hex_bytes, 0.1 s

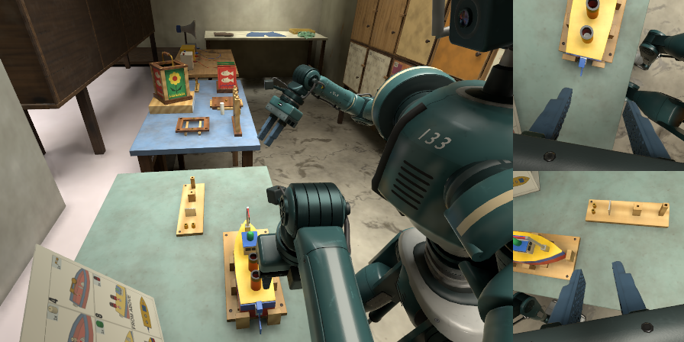R 33 378 761, -54 80 -27, -46 0 89, 33. L 60 415 305, -4 96 26, 99 1 13, 60. Base. Camera 1441, 1 54 84, 100 -2 0

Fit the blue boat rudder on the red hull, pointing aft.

done
